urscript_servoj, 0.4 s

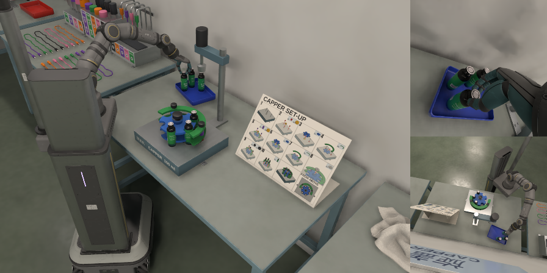R joints 20 56 -33 71 -4 36 58, 460 -432 121, 0 0 -100, 0 -100 0, 18, tips 13 22 104, 20 52 105, 6 53 105. Torso joints 585. Base. Camera -1281 -448 1082, 77 -5 -63, -5 -100 1
servoj([0.3529, 0.9771, -0.5805, 1.2322, -0.0723, 0.6197, 1.0170])
rq_move(199)
set_thumb([0.013, 0.022, 0.104])
set_index([0.020, 0.052, 0.105])
set_middle([0.006, 0.053, 0.105])
set_torso([0.585])
set_base([0.000, 0.000, 0.0000])

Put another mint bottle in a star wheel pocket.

servoj([0.3277, 0.8567, -0.6201, 1.2407, -0.0840, 0.7471, 1.0109])
rq_move(245)
set_thumb([0.014, 0.033, 0.101])
set_index([0.019, 0.047, 0.104])
set_middle([0.006, 0.047, 0.103])
set_base([0.000, 0.000, -0.0002])
